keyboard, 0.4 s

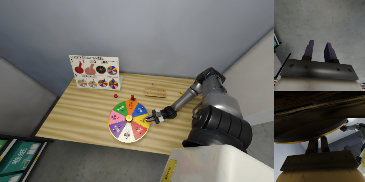R 78 662 192, -96 8 -26, 26 0 -96, 12. L -351 549 -232, 0 100 0, 100 0 -6, 34. Base. Head -56 57. Camera 736, 0 83 55, 100 0 0

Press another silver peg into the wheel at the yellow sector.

R> a2 r5 w29 x11
